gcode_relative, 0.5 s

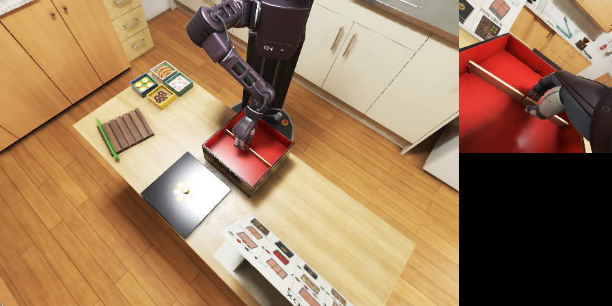R 526 -56 96, 9 7 -99, 81 -58 3, 18, tips 13 24 105, 20 54 106, 5 54 105, -8 35 53, -18 32 49. Base. Camera 976 -43 879, -46 -7 -89, -18 98 2

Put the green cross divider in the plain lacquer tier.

G91 G1 X-0.4 Y-0.9 Z57.8 A0.0 B0.0 C0.0 S18.0
M100 (ring) 0.0 -1.1 1.6
